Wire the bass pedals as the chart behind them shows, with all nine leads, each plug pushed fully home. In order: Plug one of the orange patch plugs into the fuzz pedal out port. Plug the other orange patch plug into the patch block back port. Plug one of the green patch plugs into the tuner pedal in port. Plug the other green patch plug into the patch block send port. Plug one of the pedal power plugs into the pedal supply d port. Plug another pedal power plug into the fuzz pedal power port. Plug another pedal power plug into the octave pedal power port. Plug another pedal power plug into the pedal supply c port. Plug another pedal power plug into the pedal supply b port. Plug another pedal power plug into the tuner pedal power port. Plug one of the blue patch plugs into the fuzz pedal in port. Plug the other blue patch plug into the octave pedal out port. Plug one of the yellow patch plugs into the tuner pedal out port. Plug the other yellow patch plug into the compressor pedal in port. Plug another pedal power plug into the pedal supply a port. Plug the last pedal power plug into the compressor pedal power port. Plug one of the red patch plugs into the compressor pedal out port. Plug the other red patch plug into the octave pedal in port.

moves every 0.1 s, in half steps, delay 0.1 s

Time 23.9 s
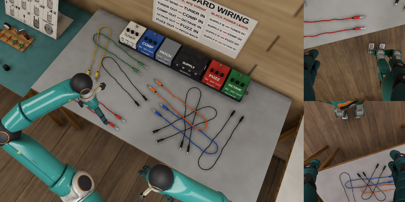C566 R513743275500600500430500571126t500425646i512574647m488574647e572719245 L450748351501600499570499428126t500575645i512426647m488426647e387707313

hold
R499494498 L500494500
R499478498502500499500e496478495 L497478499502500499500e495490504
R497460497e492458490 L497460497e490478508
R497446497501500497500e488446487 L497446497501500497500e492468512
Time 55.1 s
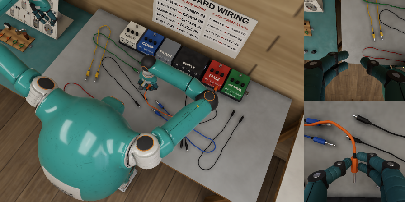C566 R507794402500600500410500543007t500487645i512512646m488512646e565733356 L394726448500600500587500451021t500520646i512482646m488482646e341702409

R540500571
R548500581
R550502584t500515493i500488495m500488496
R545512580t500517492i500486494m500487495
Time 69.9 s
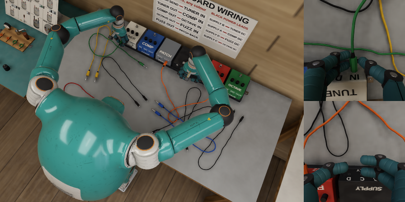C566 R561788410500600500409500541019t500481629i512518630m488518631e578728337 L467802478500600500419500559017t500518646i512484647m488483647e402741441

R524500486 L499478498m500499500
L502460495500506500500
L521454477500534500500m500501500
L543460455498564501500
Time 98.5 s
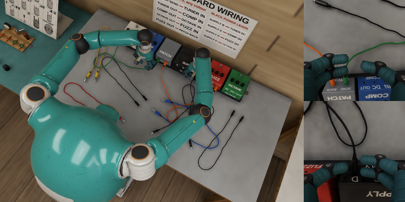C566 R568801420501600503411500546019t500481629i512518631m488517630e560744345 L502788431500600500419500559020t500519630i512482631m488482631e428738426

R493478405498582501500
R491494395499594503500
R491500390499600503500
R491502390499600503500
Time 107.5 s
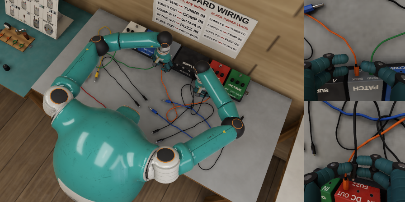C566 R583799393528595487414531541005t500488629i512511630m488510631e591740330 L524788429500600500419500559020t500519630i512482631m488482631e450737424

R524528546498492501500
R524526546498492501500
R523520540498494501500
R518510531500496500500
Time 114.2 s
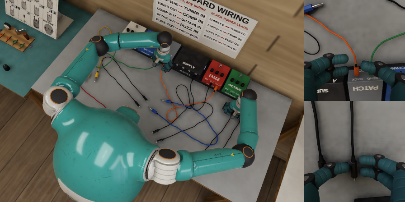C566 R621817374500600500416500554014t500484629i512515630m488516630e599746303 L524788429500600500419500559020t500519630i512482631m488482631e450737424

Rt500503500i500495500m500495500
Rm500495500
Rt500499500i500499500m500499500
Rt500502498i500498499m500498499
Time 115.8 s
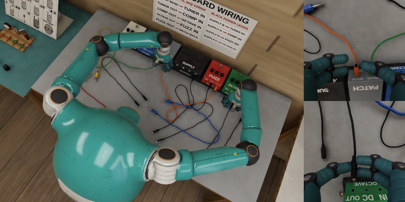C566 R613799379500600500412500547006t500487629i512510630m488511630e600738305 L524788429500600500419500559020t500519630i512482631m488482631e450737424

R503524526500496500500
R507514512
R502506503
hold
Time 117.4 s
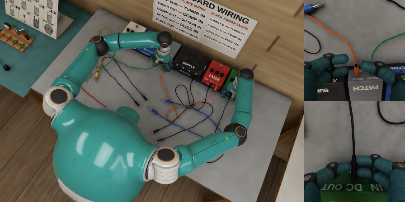C566 R616806395500600499410500543006t500487629i512511630m488511630e593743324 L524788429500600500419500559020t500519630i512482631m488482631e450737424

Ri500494497m500495498
R501500502
R500500500
R499500498
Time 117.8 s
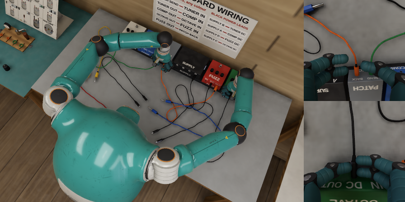C566 R617806395500600500410500543005t500487629i512510630m488510630e593743325 L524788429500600500419500559020t500519630i512482631m488482631e450737424

hold
Rt500505497i500495497m500496498
Rt500504498i500496498m500497499
Rt500503498i500497498m500498499 L497500502
Rt500501500i500499500m500499500 L483500510
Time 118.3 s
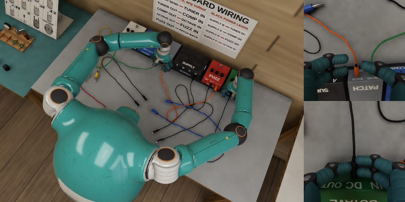C566 R617806395500600500410500543006t500487629i512510630m488510630e594743324 L524788429500600500419500559020t500519630i512482631m488482631e450737424

R500502500t500499500i500501500m500501500 L465500520
Rt500498500i500502500m500502500 L443500533
Rt500497500i500503500m500503500 L425500542
Rt500496500i500504500m500504500 L418500546
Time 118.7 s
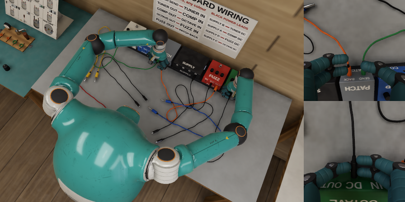C566 R617806395500600500410500543008t500486629i512512630m488512630e594743324 L517788433500600500419500559020t500519630i512482631m488482631e443738427

R500496500t500496500i500505500m500505500 L421500543
R499480498 L436500534
R503464494500502500500 L456500525
R517458474500506500500 L479500512
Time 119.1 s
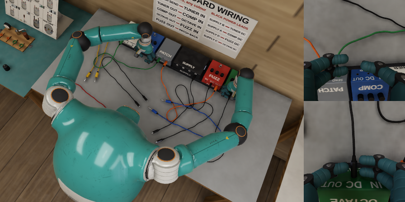C566 R616804395500600500410500543017t500482629i512516630m488516630e594742324 L501788442501600500419500559020t500519630i512482631m488482631e427738430

R532462452500510500500
R548478431500514500500e525478442
R557492422500518500500 L500500500
R557500422501518502500
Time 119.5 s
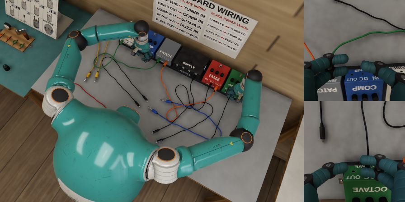C566 R623797386500600500413500549019t500481629i512517630m488517630e598738315 L499788444500600500419500559020t500519630i512482631m488482631e425738430

R552500429501516502500
R540500445498512501500
R528500464498510501500
R514500480
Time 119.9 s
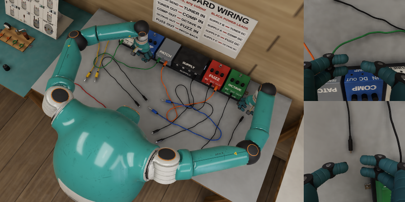C566 R634797371500600500419500559019t500481629i512517630m488517630e601736304 L498788444500600500419500559020t500519630i512482631m488482631e425737430

hold
R500500500
hold
R498502501
R494516497
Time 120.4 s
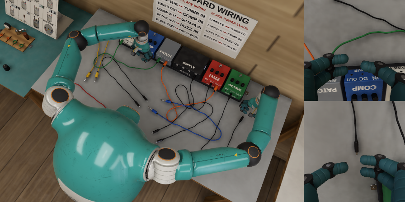C566 R635797368499600500421500561019t500481629i512517630m488517630e601736302 L498788444500600500419500559020t500519630i512482631m488482631e425737430

R489534493501500497500
R485554490
R482566489
R486568492
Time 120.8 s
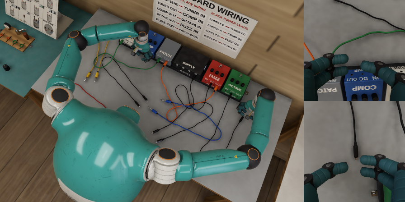C566 R633803367500600500421500561019t500481629i512517630m488517630e601738300 L498788444500600500419500559020t500519630i512482631m488482631e425737430

R494560497
R497544499
R500526500
R502510499
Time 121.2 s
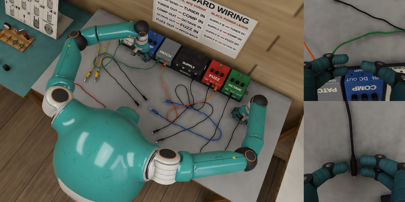C566 R631816366500600500421500561019t500481629i512517630m488517630e600744299 L498788444500600500419500559020t500519630i512482631m488482631e425738430

Ri500501501
Rt500500501m500501501
hold
Rt500504501i500497501m500497501
Rt500505501i500496501m500496501
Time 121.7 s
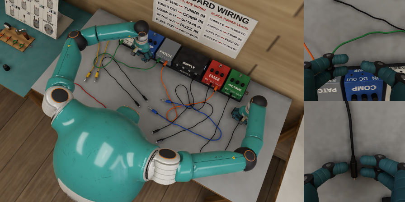C566 R632817366500600500421500561018t500481629i512517630m488517630e600745299 L498788444500600500419500559020t500519630i512482631m488482631e425737430

Rt500505500m500495500
Rt500504500i500495500m500495500
Rt500503500i500495500m500495500
Rt500498500m500495500
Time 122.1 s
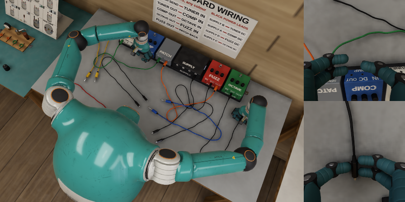C566 R632817366500600500421500561009t500486629i512513630m488513630e600745299 L498788444500600500419500559020t500519630i512482631m488482631e425738430

Rt500499499i500500499m500499500
Rt500503498i500498499m500498499
Rt500507496i500497498m500497498
Ri500496498
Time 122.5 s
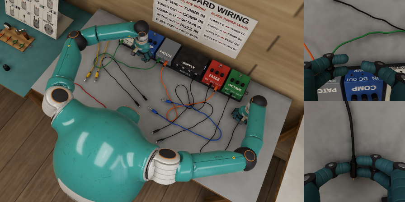C566 R631817366500600500421500561008t500486629i512511630m488511630e600745300 L498788444500600500419500559020t500519630i512482631m488482631e425738430

R501502497t500507497i500495498m500495498
R501484497
R499460498
R495428503t500504499i500496499m500497499e507458492
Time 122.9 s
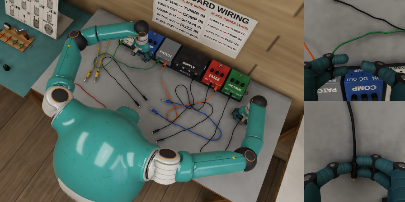C566 R631816366500600500421500561006t500488628i512511630m488510630e600744299 L498788444500600500419500559020t500519630i512482631m488482631e425738430

R484412504
R450430510500496500500
R414462514498492501500t500504497m500496498
R395484518498492501500
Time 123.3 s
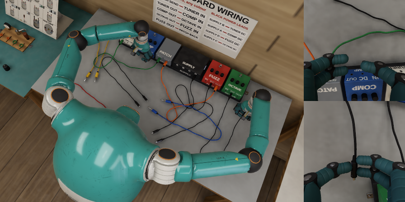C566 R627800367501600500420500560006t500487629i512511630m488511630e601736296 L498788444500600500419500559020t500519630i512482631m488482631e425737430

R389494519500494500500t500505497i500495498m500495498
R386500518501492502500t500506496i500495497m500495497
R387502520499492503500t500505497m500496498
R387502520498492501500t500506497m500495498
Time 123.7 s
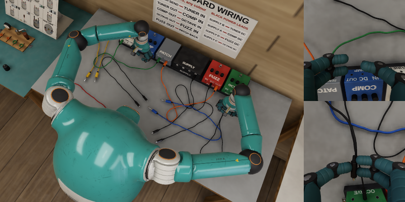C566 R603798371501600500416501555006t500488629i512511630m488510630e601736296 L498788444500600500419500559020t500519630i512482631m488482631e425737430

R387502520500492500500t500504498i500497498m500497498e496512537
R387500520501494502500e494512542
R387500520499496503500i500496498e489518550
R387500520499496503500
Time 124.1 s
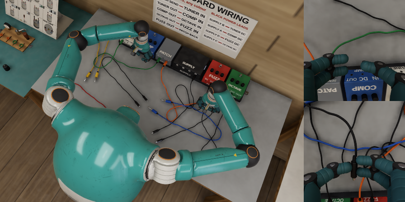C566 R579798375501600500414501551006t500488629i512511630m488510630e601739303 L498788444500600500419500559020t500519630i512482631m488482631e425738430

R387500520
R388502525500498500500
R395500534499498498500
R422500560495496496500
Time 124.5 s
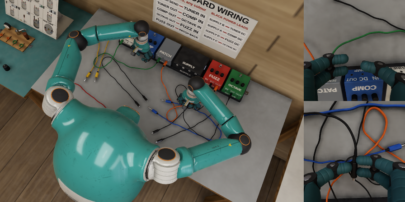C566 R555798379501600500413501549006t500488629i512511630m488510630e596744317 L498788444500600500419500559020t500519630i512482631m488482631e425738430

R456500585492496491500
R501500598492494486500
R534502600493494483500
R548510592494494485500
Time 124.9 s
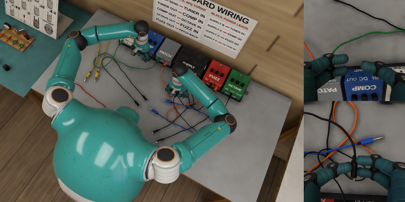C566 R545798396508600495411509545006t500488629i512511630m488511630e585745338 L498788444500600500419500559020t500519630i512482631m488482631e425737430

R546520582496496489500t500505497m500496498
R536528560t500506497i500495498m500495498
R523528537501498497500
R513518518t500507497i500494498m500494498
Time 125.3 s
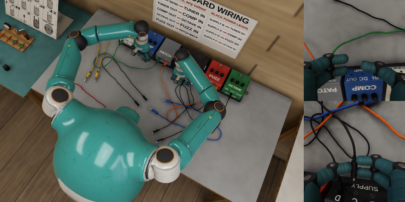C566 R554802413516598491411518543006t500488629i512511630m488510630e575743350 L498788444500600500419500559020t500519630i512482631m488482631e425737430

Rt500506497m500495498
Rt500504498i500495498m500496499
Rm500496498
R501502502
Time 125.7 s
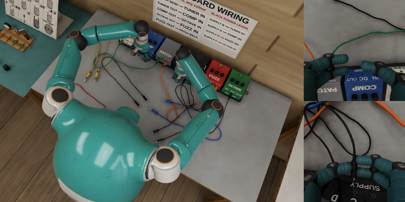C566 R555804415516598492411518542005t500488629i512511630m488510630e574744351 L498788444500600500419500559020t500519630i512482631m488482631e425737430

R507504512
R514506524500498500500
R517506534500496500500
R518504536500496500500
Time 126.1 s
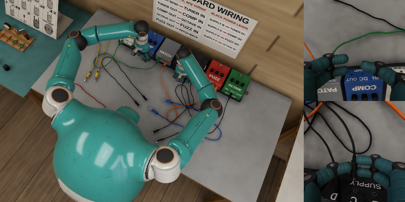C566 R557805418516598492411518542006t500487629i512511630m488510630e572744352 L498788444500600500419500559020t500519630i512482631m488482631e425737430

R514502529
R512500521
R509500516
R510500513500500500500
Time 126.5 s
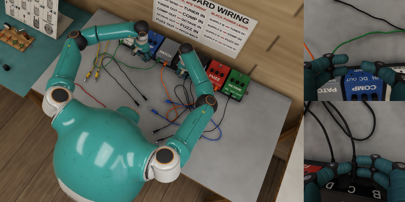C566 R560806424516598492410518540006t500487629i512511630m488510630e567743356 L498788444500600500419500559020t500519630i512482631m488482631e425737430

R508500514t500506497i500495497
R508500514i500494497m500495498
R509500511t500507496m500494497
R506500506
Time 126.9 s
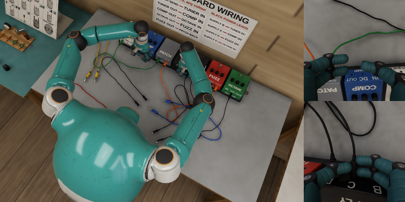C566 R561806426516598492410518540006t500487629i512511630m488510630e565743358 L498788444500600500419500559020t500519630i512482631m488482631e425737430

R504500502i500494496
R502502499
hold
hold
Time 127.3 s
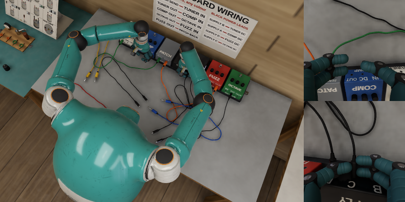C566 R561806426516598492410518540005t500488629i512511630m488510630e565743357 L498788444500600500419500559020t500519630i512482631m488482631e425737430

hold
Rt500503498i500497499m500497499 L481500511
Rt500500501i500499500m500499500 L460500523
Rt500498500i500501500m500501500 L434500537
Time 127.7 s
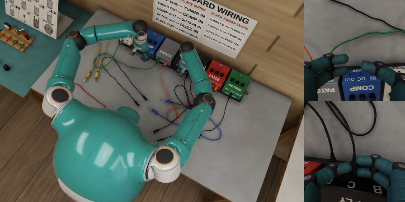C566 R561806426516598492410518540006t500487629i512511630m488510630e565743357 L496788445500600500419500559020t500519630i512482631m488482631e423737430

Rt500497500i500503500m500503500 L416500547
Rt500496500i500504500m500504500 L408500552
R502498499t500495500i500505500m500506500 L413500549
R499482498t500495500i500504500 L430500539
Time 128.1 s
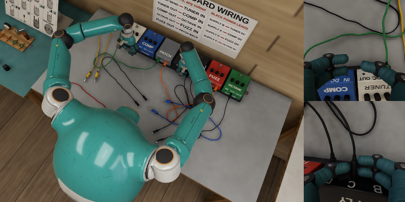C566 R561806426516598492410518540012t500484629i512514630m488513630e565743357 L478788455500600500419500559020t500519630i512482631m488482631e409736430

R494464494501504502500t500497500 L451498528499500503500
R471456482502528503500t500499500e515480494 L476498514
R445464467503554505500t500501500
R427480456503574505500
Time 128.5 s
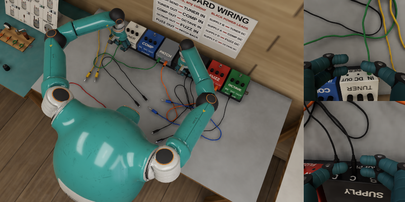C566 R557798423514599491416516552020t500480629i512517630m488517630e567740356 L469788460500600500420500559020t500519630i512482631m488482631e401735429

R417494451506586506500
R411500449506590506500
R411500449506592503500
R410500447506592503500e506534485
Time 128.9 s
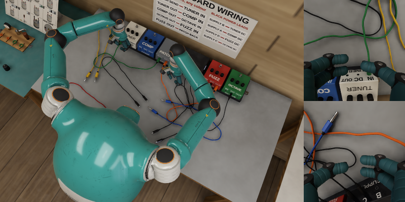C566 R539797413504599490462511592019t500481629i512517630m488517630e571745353 L469788460499600500419500559020t500519630i512482631m488482631e402735429

R410500447508592502500
R411502449507592501500
R411500449506590499500e481534499
R412500451506588499500e485502511
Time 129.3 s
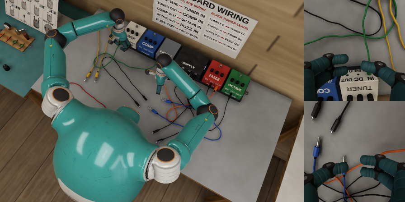C566 R519797402498600496528505596019t500481629i512517630m488517630e570753350 L469788460499600500419500559020t500519630i512482631m488482631e402735429

R419500454505582497500e491468521
R436500465503566498500e490462524
R457500476503546498500e489470518
R479500487500524500500e493484508
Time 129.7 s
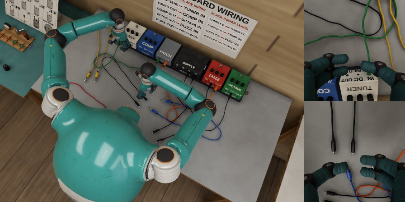C566 R504797393500600501573500568019t500481629i512517630m488517630e568750354 L469788460499600500419500559020t500519630i512482631m488482631e402735429

hold
hold
R500500500500500500500
R500500500
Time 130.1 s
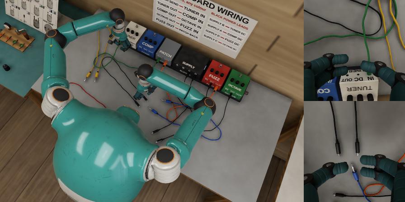C566 R502797392500600500577500563019t500481629i512517630m488517630e567748355 L469788460499600500419500559020t500519630i512482631m488482631e402735429

R501502502
R499516507
R498534513
R499554519
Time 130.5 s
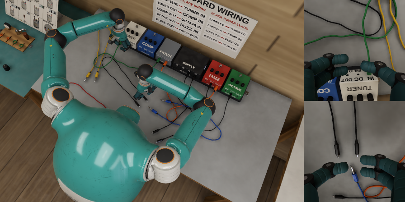C566 R502799393500600500577500563019t500481629i512517630m488517630e567748355 L469788460499600500419500559020t500519630i512482631m488482631e402735429

R500568521500498500500
R501568513
R500558504
R499542503
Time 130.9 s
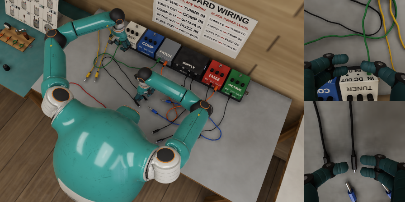C566 R502812396500600500577500564019t500481629i512517630m488517630e564755354 L469788460499600500419500559020t500519630i512482631m488482631e402735429

R500526500
R500512500
hold
Ri500501501
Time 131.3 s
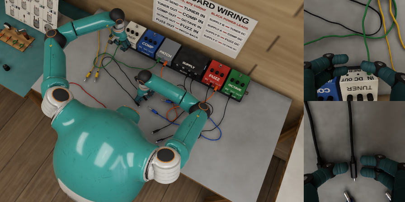C566 R502817396500600500577500564018t500482629i512517630m488517630e563758353 L469788460499600500419500559020t500519630i512482631m488482631e402735429

Rt500499501m500501501
Rt500503501i500497501m500497501 L499500503
Rt500504501i500496501m500496501 L491500508501500497500
L483500510
Rt500503501i500496501m500496501
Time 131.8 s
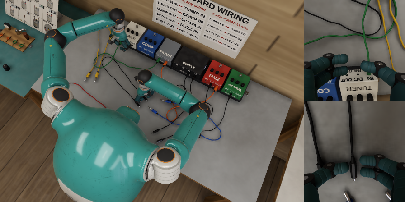C566 R502817396500600501577500564015t500484629i512516630m488516630e563758353 L469788461500600500419500559020t500519630i512482631m488482631e401735429

Rt500503501i500496501m500496501 L497498502
Ri500496501m500496501 L501498502
Rt500498500i500495500m500495500
Rt500500499i500499499m500499499
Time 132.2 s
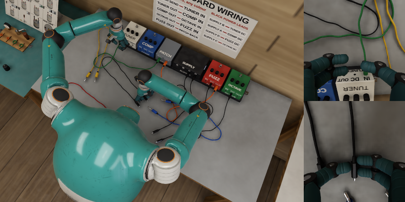C566 R502816397500600501577500564008t500487629i512512631m488512630e563758353 L467788462501600500419500559020t500519630i512482631m488482631e399735429

Rt500503498i500498498m500498498
Rt500507497i500497498m500497498
R498502497t500507497i500496498
R499484498m500496499
